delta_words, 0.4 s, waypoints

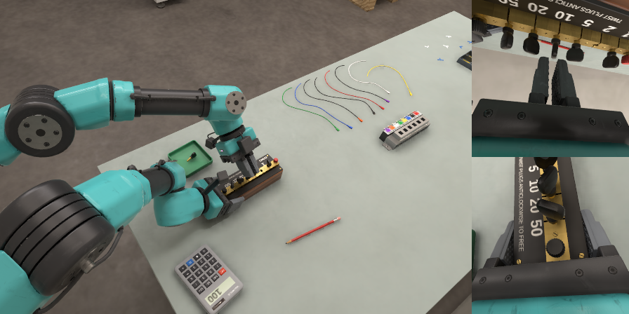R 29 795 492, 72 46 53, 60 0 -80, 70. L 79 715 511, 46 72 -51, 74 1 68, 9. Camera 821, 5 79 61, 100 -6 0

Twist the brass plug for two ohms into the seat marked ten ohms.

R right 0 tipaway 0 open 24 L left 6 up 50 open 40
